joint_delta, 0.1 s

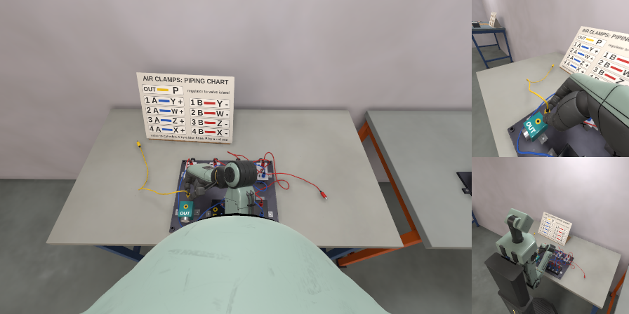R joints 2 -5 133 42 -104 -4, 405 159 131, -29 40 -87, 85 52 -4, 0, tips 19 45 149, 21 72 151, 8 54 76, -13 52 67. Torso joints 703. Base. Head 0 56. Camera 101 0 811, 56 0 -83, 0 -100 0

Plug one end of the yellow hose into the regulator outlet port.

R497497499497504500501t502508497i502491497m500500499r500500499 B500500500
